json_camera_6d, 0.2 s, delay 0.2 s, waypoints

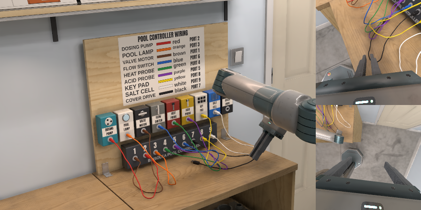R 777 -322 1711, 5 96 28, 85 -19 49, 128. L 406 215 1746, -51 85 12, -23 -27 94, 16. Base. Camera 783, -5 -96 -29
{"right": {"position": [0.777, -0.322, 1.711], "rotation": [-0.525, -0.215, 0.824, 0.850, -0.193, 0.491], "gripper": 0.128}, "left": {"position": [0.406, 0.215, 1.746], "rotation": [-0.828, -0.454, -0.329, -0.226, -0.267, 0.937], "gripper": 0.016}, "base": [0.000, 0.000, 0.000]}

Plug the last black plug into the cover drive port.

{"right": {"position": [0.777, -0.321, 1.711], "rotation": [-0.525, -0.217, 0.823, 0.850, -0.193, 0.491], "gripper": 0.128}, "left": {"position": [0.383, 0.196, 1.751], "rotation": [-0.852, -0.491, -0.183, -0.045, -0.279, 0.959], "gripper": 0.016}, "base": [0.000, 0.000, 0.000]}
